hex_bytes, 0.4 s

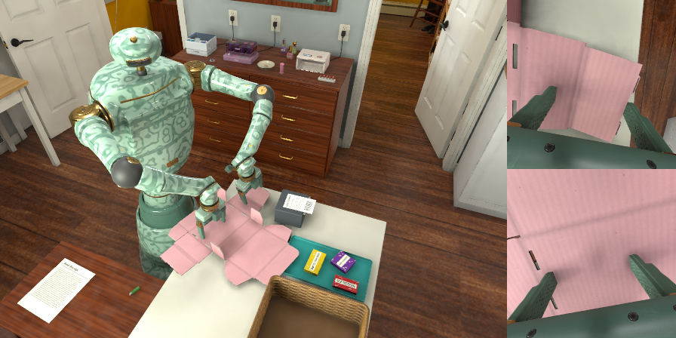R -167 1074 886, 0 100 0, 66 0 75, 99. L -13 1054 1053, 15 97 19, 63 -24 74, 92. Base. Camera 1088, -1 66 75, 100 1 0

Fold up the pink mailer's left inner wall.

80080080080080080017E8036DE60CACA7FF80C736800800800
